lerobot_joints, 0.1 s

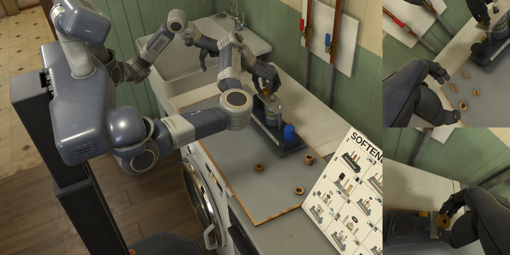R joints -9 87 -78 54 44 -95 83, 615 52 1029, 0 1 -100, 90 -44 0, 24, tips 12 27 124, 24 66 126, 6 66 125, -10 40 61, -21 40 55. L joints 53 63 -49 105 56 -98 13, 505 254 1065, 0 0 -100, -97 26 0, 60, tips 15 -9 124, 24 -84 125, 7 -85 126, -10 -40 66, -21 -40 59. Torso joints 588. Base. Camera 44 -940 1839, 20 74 -64, 92 -37 -15
{"right_j1.pos": -8.8, "right_j2.pos": 87.4, "right_j3.pos": -77.6, "right_j4.pos": 53.6, "right_j5.pos": 43.5, "right_j6.pos": -95.0, "right_j7.pos": 83.4, "right_grip.pos": 25, "right_thumb_x.pos": 12.4, "right_thumb_y.pos": 27.0, "right_thumb_z.pos": 124.2, "right_index_x.pos": 24.5, "right_index_y.pos": 65.8, "right_index_z.pos": 125.7, "right_middle_x.pos": 6.1, "right_middle_y.pos": 65.6, "right_middle_z.pos": 125.3, "right_ring_x.pos": -9.8, "right_ring_y.pos": 39.9, "right_ring_z.pos": 60.9, "right_little_x.pos": -21.5, "right_little_y.pos": 39.6, "right_little_z.pos": 55.0, "left_j1.pos": 52.5, "left_j2.pos": 63.1, "left_j3.pos": -48.5, "left_j4.pos": 105.2, "left_j5.pos": 56.0, "left_j6.pos": -97.6, "left_j7.pos": 13.0, "left_grip.pos": 63, "left_thumb_x.pos": 15.1, "left_thumb_y.pos": -8.9, "left_thumb_z.pos": 124.4, "left_index_x.pos": 24.0, "left_index_y.pos": -83.7, "left_index_z.pos": 125.2, "left_middle_x.pos": 6.6, "left_middle_y.pos": -84.6, "left_middle_z.pos": 125.5, "left_ring_x.pos": -9.6, "left_ring_y.pos": -40.5, "left_ring_z.pos": 65.6, "left_little_x.pos": -21.1, "left_little_y.pos": -39.5, "left_little_z.pos": 59.0, "t1.pos": 588.5, "forward.pos": 0.0, "left.pos": 0.0, "turn_left.pos": 0.0}

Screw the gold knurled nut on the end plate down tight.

{"right_j1.pos": -1.0, "right_j2.pos": 86.6, "right_j3.pos": -78.2, "right_j4.pos": 62.7, "right_j5.pos": 47.1, "right_j6.pos": -85.0, "right_j7.pos": 67.8, "right_grip.pos": 30, "right_thumb_x.pos": 13.2, "right_thumb_y.pos": 25.4, "right_thumb_z.pos": 124.2, "right_index_x.pos": 24.5, "right_index_y.pos": 69.8, "right_index_z.pos": 125.8, "right_middle_x.pos": 6.1, "right_middle_y.pos": 68.6, "right_middle_z.pos": 125.3, "right_ring_x.pos": -9.8, "right_ring_y.pos": 40.0, "right_ring_z.pos": 61.3, "right_little_x.pos": -21.2, "right_little_y.pos": 39.7, "right_little_z.pos": 55.5, "left_j1.pos": 52.4, "left_j2.pos": 62.9, "left_j3.pos": -48.7, "left_j4.pos": 105.4, "left_j5.pos": 55.8, "left_j6.pos": -97.4, "left_j7.pos": 13.1, "left_grip.pos": 63, "left_thumb_x.pos": 15.2, "left_thumb_y.pos": -8.6, "left_thumb_z.pos": 124.5, "left_index_x.pos": 24.0, "left_index_y.pos": -83.6, "left_index_z.pos": 125.2, "left_middle_x.pos": 6.6, "left_middle_y.pos": -84.0, "left_middle_z.pos": 125.6, "left_ring_x.pos": -9.6, "left_ring_y.pos": -40.6, "left_ring_z.pos": 65.2, "left_little_x.pos": -21.7, "left_little_y.pos": -39.6, "left_little_z.pos": 59.0, "t1.pos": 590.3, "forward.pos": 0.0, "left.pos": 0.1, "turn_left.pos": 0.0}
